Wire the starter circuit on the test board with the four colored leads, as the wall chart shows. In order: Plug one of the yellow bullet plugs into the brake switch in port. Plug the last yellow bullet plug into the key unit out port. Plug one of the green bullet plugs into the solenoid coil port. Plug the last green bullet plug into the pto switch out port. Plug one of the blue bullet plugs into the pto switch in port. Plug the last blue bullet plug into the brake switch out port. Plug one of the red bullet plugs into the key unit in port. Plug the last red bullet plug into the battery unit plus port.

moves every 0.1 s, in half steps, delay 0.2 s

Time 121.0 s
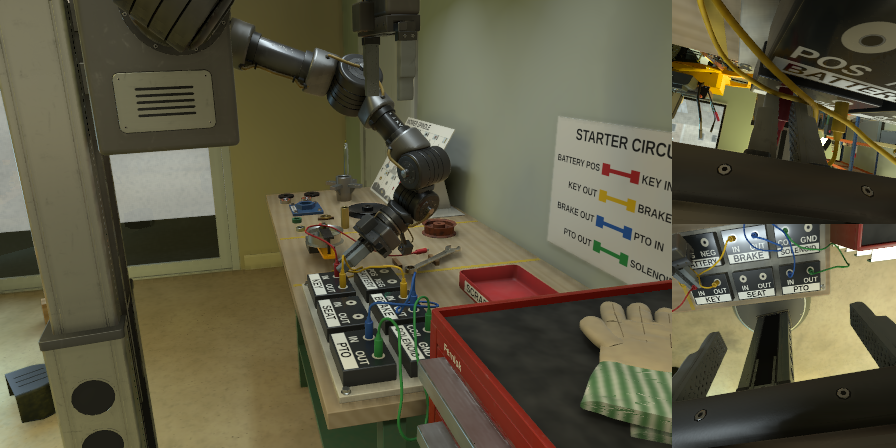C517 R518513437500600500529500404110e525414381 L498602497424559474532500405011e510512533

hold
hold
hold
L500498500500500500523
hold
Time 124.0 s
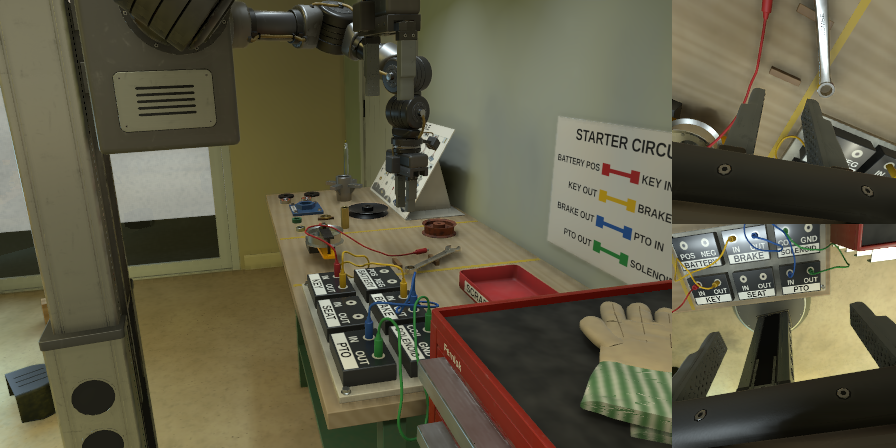C517 R518513437500600500529500404110e525414381 L539583539501600501539500408034e501480574

L536560548518496463500
L530560538517498466500e476562516
L522558528514498471500e473568515
L514550518510498477500
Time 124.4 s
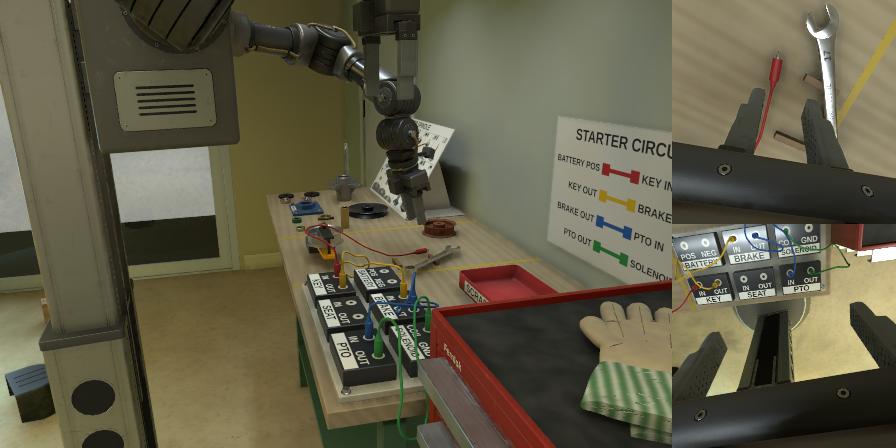C517 R518513438500600500529500404110e525414381 L547594549526596512542500409034e496492580

L506538510508498486500
L501524504
L500512500
hold
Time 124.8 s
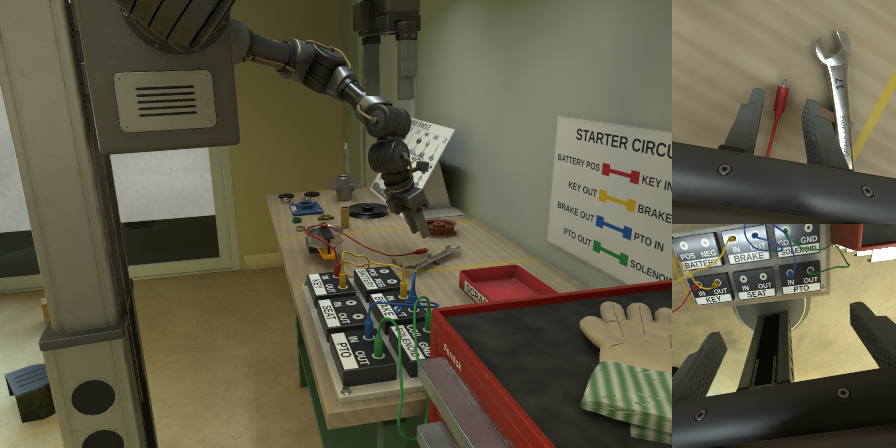C517 R518513438500600500529500404110e525414381 L550603553538591518543500410034e492503581

hold
hold
L499504498502500493490e488516507
L502510499505500485500e477532513
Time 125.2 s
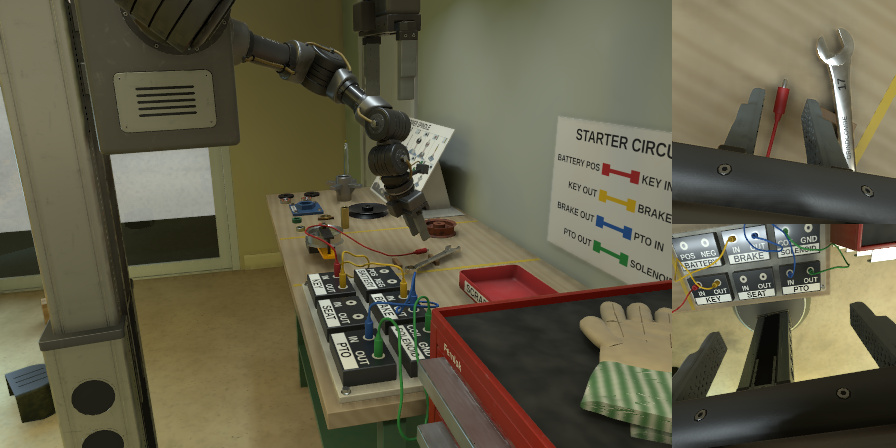C517 R518513438500600500529500404110e525414381 L550604553538591518543500410034e492504581

L502520499510500477500e476540509
L502526499513502473500e482538503
L500530500512500476500e487532499
L498534501510500481500
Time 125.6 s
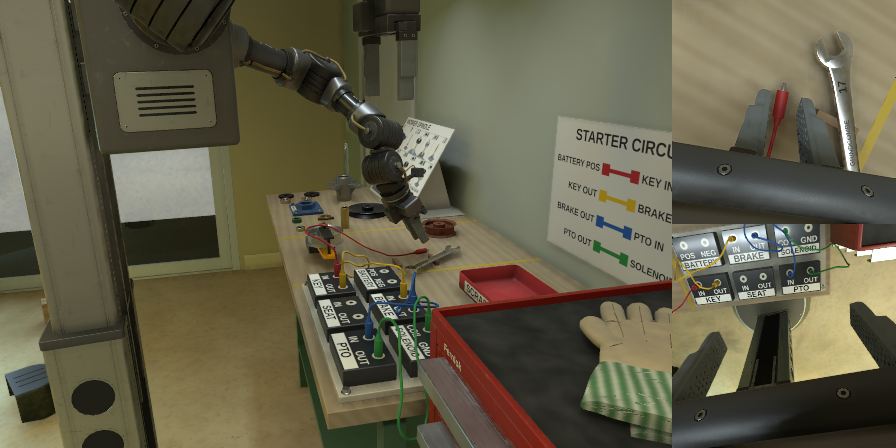C517 R518513438500600500529500404110e525414381 L550606553547585522543500410024e489509582

L500528500504500488500
L499522498e492522497
L500512500e492514501
hold
